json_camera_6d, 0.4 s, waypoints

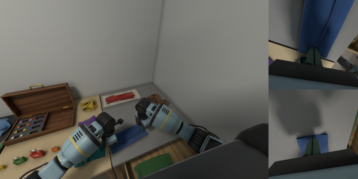R 57 263 680, 3 83 56, 53 46 -71, 2. L -134 325 600, 2 82 57, 52 47 -71, 2. Base. Head -17 37. Camera 1457, 0 -80 -60
{"right": {"position": [0.057, 0.263, 0.680], "rotation": [0.846, -0.320, 0.426, 0.532, 0.461, -0.710], "gripper": 0.002}, "left": {"position": [-0.134, 0.325, 0.600], "rotation": [0.851, -0.312, 0.422, 0.524, 0.474, -0.707], "gripper": 0.002}, "base": [0.000, 0.000, 0.000], "head": [-0.300, 0.650]}

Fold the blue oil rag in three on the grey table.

{"right": {"position": [0.058, 0.261, 0.677], "rotation": [0.848, -0.316, 0.425, 0.529, 0.545, -0.650], "gripper": 0.003}, "left": {"position": [-0.133, 0.323, 0.597], "rotation": [0.851, -0.312, 0.422, 0.524, 0.562, -0.641], "gripper": 0.003}, "base": [0.000, 0.000, 0.000], "head": [-0.301, 0.649]}
